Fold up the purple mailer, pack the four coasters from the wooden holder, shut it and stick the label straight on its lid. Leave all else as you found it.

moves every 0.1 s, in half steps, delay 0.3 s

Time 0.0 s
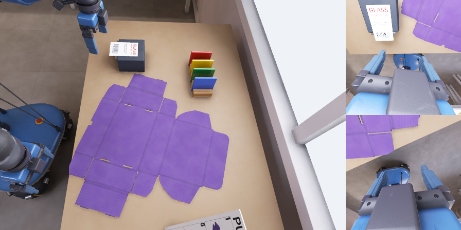C562 R421670289500600500486500401094e344618307 L450643398500600500486500401094e375608413

hold
B501500500
B503499500
B506499500
L502500499 B510499500
B513498501
B516497501
B519497500
B522497500
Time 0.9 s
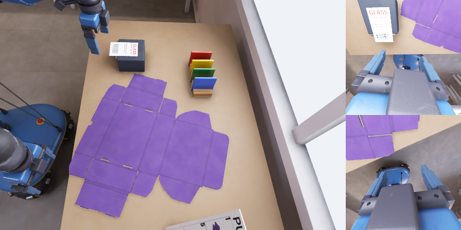C562 R424670288500600500486500401094e348618306 L453643397500600500486500401094e379608412

B524496501
B526495501
B528495501
B529495501
B531495501
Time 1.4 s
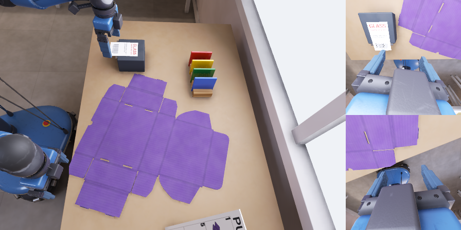C562 R436670285500600500486500401094e360618302 L465643394500600500486500401094e391608408

B533495501
B533495501
B533495501
B534495501
B534494501
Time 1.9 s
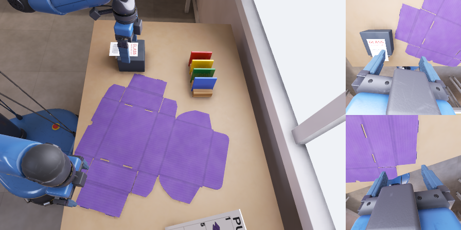C562 R453670280500600500487500401094e377618298 L481643390500600500487500401094e408608403

B534494501
B533495501
B532495501
B530495501
B529495501
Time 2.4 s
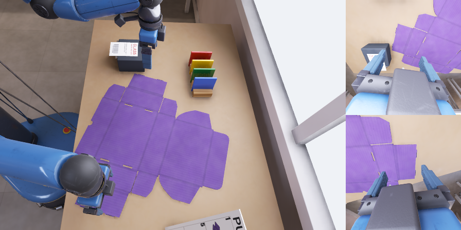C562 R472670275500600500487500401094e396618292 L500643385500600500487500401094e426608398

B527496501
B525496501
B523496500
B520497500
B517497501
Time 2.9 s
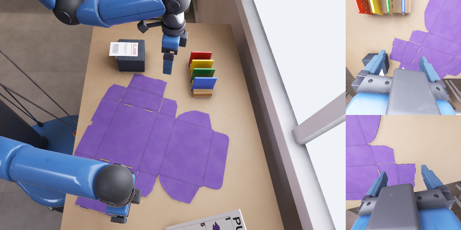C562 R488670271500600500487500401094e411618288 L515643381500600500487500401094e441608394

B514498501
B512498500
B509499500
B505499500
hold
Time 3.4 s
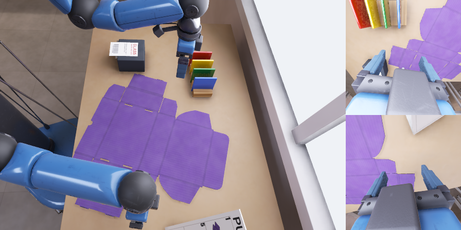C562 R498670268500600500488500401094e420618285 L525643378500600500488500401094e450608391

hold
hold
R466504533500502500460 L484532496500502500460
R438510565500504500460 L466566489500504500460
R425512575500506500460 L441570490500504500460
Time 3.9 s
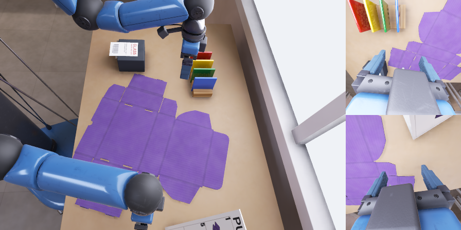C562 R499670268500600500488500401094e422618285 L527643378500600500488500401094e451608391

R424510576500506500460 L423556494500504500460
R422512577500506500460 L414552494500504500460
R424512576500506500460 L413552492500506500460
R425512575501504502460 L415552493500506500460
R427512574503504501462 L416552495500504500472
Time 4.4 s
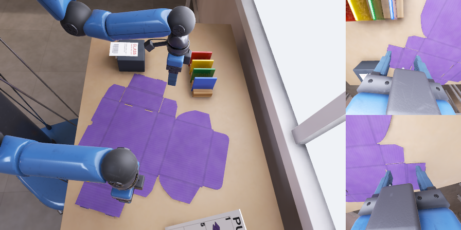C562 R482673285500600500483500401054e401625292 L512659375500600500484500401050e434618392

R428512576502506499500 L414550499500504500500
R428512576500506500500 L412546507500504500500
R425514575501504502500 L412536523498504501500
R428520571503504501500 L417526541498504501500
R447540556 L423518555500504500500
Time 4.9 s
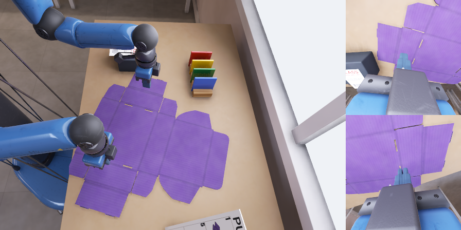C562 R463676304501600500479500402000e384627294 L491672374500600500480501402000e414625395

R465554536501502502500 L432516562500504500500
R483538519 L449534552501504502500
L469550534
L487536517
hold
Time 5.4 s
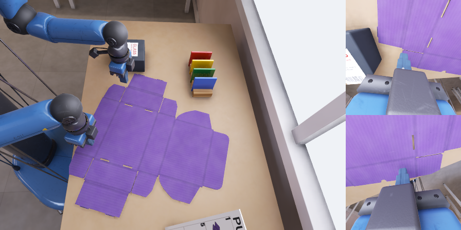C562 R446685320500600499475499403000e373626289 L467680387501600500476500403000e387627402

L498500501
hold
R498502501 L500500500
R500510500 L502508499
R503520501 L502518499
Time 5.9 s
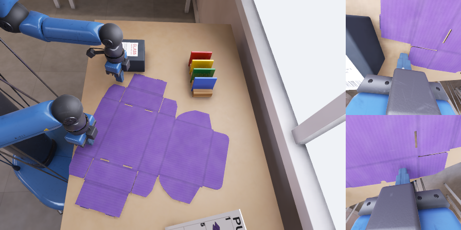C562 R446686321500600500475500403000e373626289 L464686390500600500475500403000e385626402

R503522501 L502522499
R500518500 L502518499
R500510500 L500510500
hold
hold
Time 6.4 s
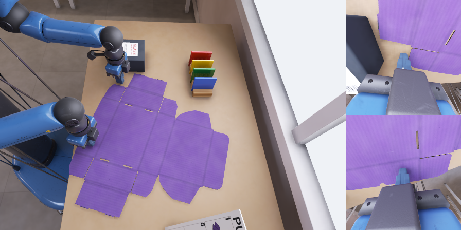C562 R446689321500600500475500403000e373626290 L464690390500600500475500403000e386626402

L497502490
L494502481
L496502484
hold
L499496494
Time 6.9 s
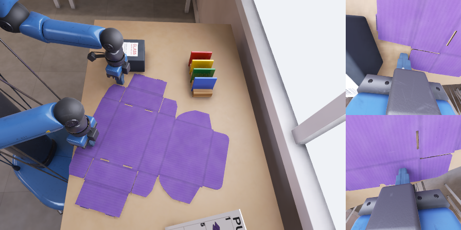C562 R446689321500600500475500403000e373626290 L464690389500600500475500403000e386626402

L499490494
L498482492
L497478490
L498474488
L497472486
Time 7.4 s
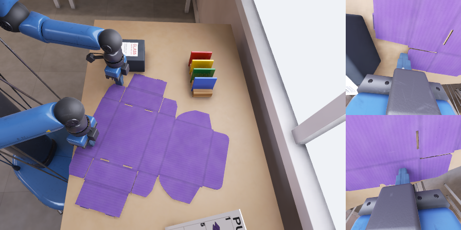C562 R446689321500600499475499403000e373627290 L464689388500600501475501403000e385626403

L496470481
L494470478
L494472473
L492474470
L492478466
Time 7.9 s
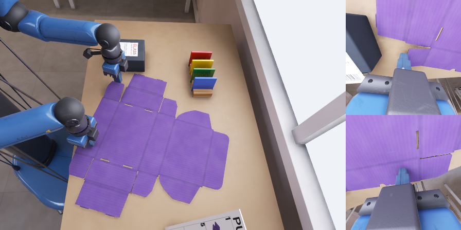C562 R446689321500600499475499403000e373627290 L463681386500600501475501403000e386626403

L491484464
L491500459
L491514459
L488518451
L486516443
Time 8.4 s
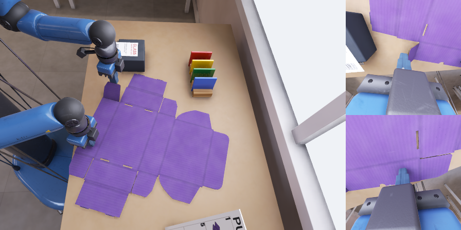C562 R446689321500600500475500403000e373627290 L461674378500600501475501403000e387627404

L486520443
R500506496 L490528450
R494490478 L492536461
R487472452 L493542472
R481474430 L495540482
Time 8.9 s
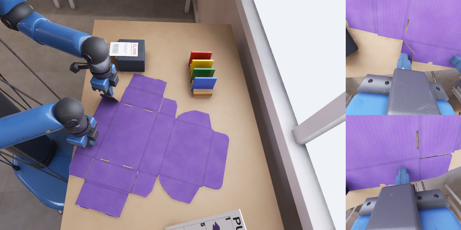C562 R446689321500600500475500403000e373627290 L457680364500600501475501403000e390627404

R476490417 L498532492
R474498411 L499516498
R477502412
R482510420
R485520433 L497514499
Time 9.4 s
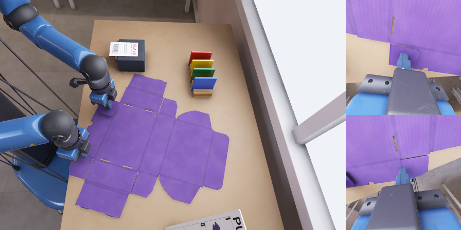C562 R442685304500600501475501403000e362625291 L456688358500600500475500403000e391627404

R491526459
R498524485
R501514497
hold
hold
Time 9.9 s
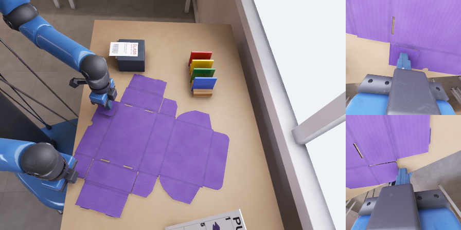C562 R438689288500600501475501403000e359624296 L456688358500600500475500403000e391627404

R505504509
R509504516
R508504514
R507502508
R506498506
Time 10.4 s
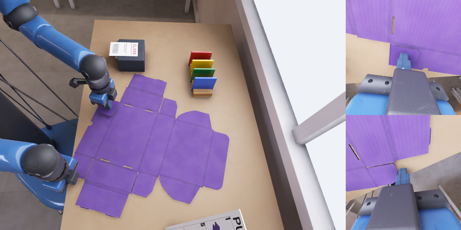C562 R438690288500600500475500403000e359624296 L456688358501600500475500403000e391627404

R506492506
R506482506
R507478508
R507474512
R508472514
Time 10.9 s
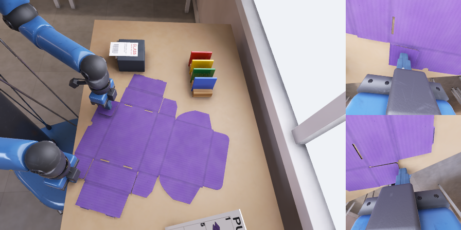C562 R438689289500600499475499403000e359624295 L456688358500600500475501403000e391627404

R507470517
R510470522
R511470528
R512474530
R513478534
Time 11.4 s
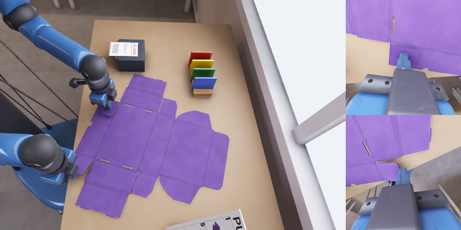C562 R439681291499600499475499403000e360624294 L456688358501600500475501403000e391627404

R514484536
R516502539
R516518544
R517520550502500499500
R517518557
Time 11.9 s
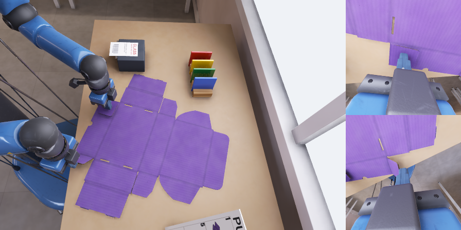C562 R441674299500600499475499403000e363625291 L456688358501600500475500403000e391627404

R516520556
R514526549 L498508501498500501500
R513536539 L499474498492500502500
R510542529 L499434494489500504500
R504538516 L502412487486500503500
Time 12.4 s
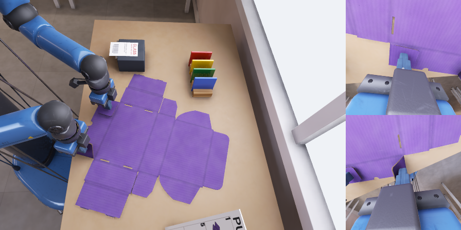C562 R444679312500600499475499403000e368626289 L456688358500600500475500403000e391627404

R501530506 L505418476484500504500
R499518503 L517454449482500505500
R498510497500500500500 L530494423482500505500
R494476481499500498500 L538516414484502504500
R485440458499500494500 L540522413484500504500
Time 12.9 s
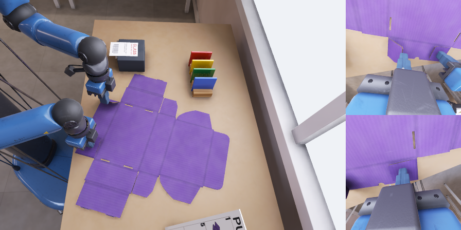C562 R446688319501600500475500403000e372626290 L457670353497599487476487404000e394627402

R473440433497500490500 L534522411482500505500
R455468422497500490500 L530520411481500504500
R430494455497500490500 L527524411481500504500
R414512499497500490500 L525530414483500503500
R445522534497500490500 L514542428483500503500
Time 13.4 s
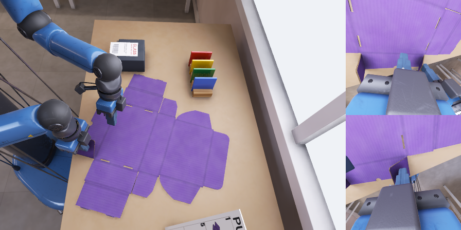C562 R442678308506600499475500403000e359624288 L467675330492596472476470407000e408626392

R487522549498500492500 L501554442484500504500
R503514537 L500548468
L502534492
L498522501
L498520504499500498500
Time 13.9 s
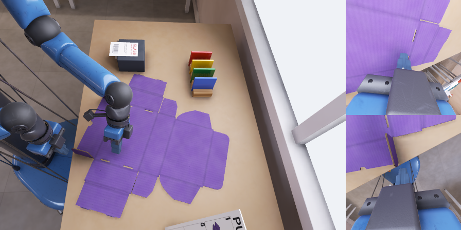C562 R429682311514599497475500403000e350619277 L471685311489590459477457412000e416624385

hold
hold
hold
hold
hold
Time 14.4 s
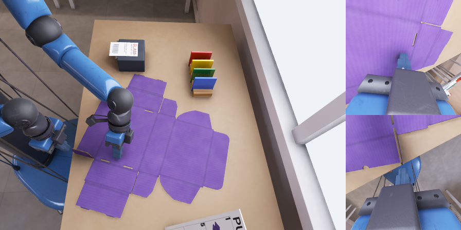C562 R429682313514599497475500403000e351620277 L471689309490589456477455414000e417623384

hold
R504500500
R506500499
hold
hold
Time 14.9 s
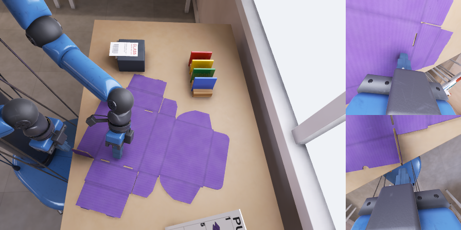C562 R429682313514599497475501403000e351620277 L471689309489589456477455414000e416623384

hold
R512502493498500501500
R524498489
R529482490498498497500
R532466491498498492500
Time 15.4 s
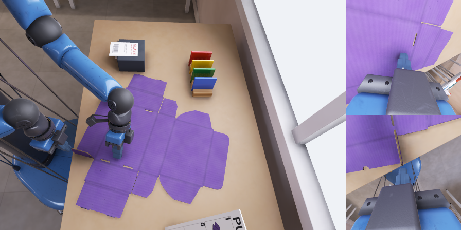C562 R430682312514599496475500403000e352620278 L471689309489589456477455414000e416623384

R541462491498500488500 L497520502
R549468488498500488500
R557474486498500488500
R560484484496500489500
R560494484496500489500
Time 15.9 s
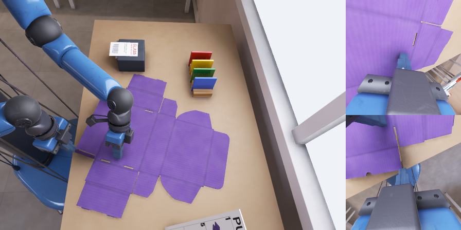C562 R438674310520598495476500403000e354622281 L471689309490589456477455414000e417623384

R560502484498500488500
R557512483498500488500
R551512485497500490500
R527478487498500501500
R511446482502500511500
